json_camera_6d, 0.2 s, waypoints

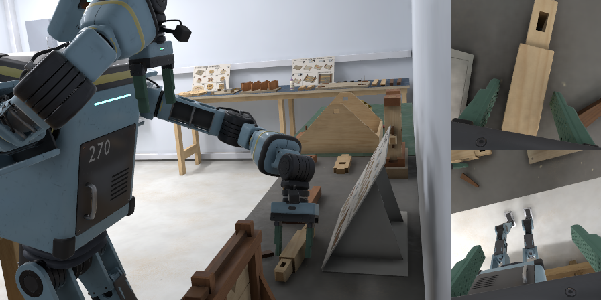R -139 -98 1063, 10 97 22, -33 24 -91, 110. L 167 251 1270, -6 99 -14, -92 0 40, 64. Base. Camera 561, -9 -97 -22
{"right": {"position": [-0.139, -0.098, 1.063], "rotation": [0.940, -0.019, -0.341, -0.327, 0.238, -0.914], "gripper": 0.110}, "left": {"position": [0.167, 0.251, 1.270], "rotation": [-0.395, -0.154, -0.906, -0.917, 0.004, 0.399], "gripper": 0.064}, "base": [0.000, 0.000, 0.000]}

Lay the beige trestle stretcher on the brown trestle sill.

{"right": {"position": [-0.139, -0.098, 1.063], "rotation": [0.940, -0.019, -0.341, -0.327, 0.238, -0.914], "gripper": 0.110}, "left": {"position": [0.166, 0.254, 1.270], "rotation": [-0.395, -0.154, -0.906, -0.917, 0.005, 0.399], "gripper": 0.064}, "base": [0.000, 0.000, 0.000]}
